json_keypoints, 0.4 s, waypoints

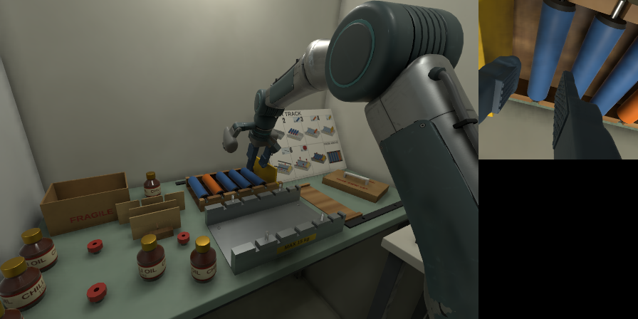R 727 -168 87, 36 -2 -93, 4 100 0, 38. Base. Camera 117 223 377, 82 -46 -34, -48 -88 3
{"arm": {"points": [683.8, -166.2, 199.4, 725.8, -197.4, 87.5, 728.1, -139.3, 87.3]}, "base": [0.0, 0.0, 0.000]}

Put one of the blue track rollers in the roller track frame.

{"arm": {"points": [694.6, -167.6, 140.3, 739.3, -198.7, 29.5, 740.8, -140.6, 29.0]}}
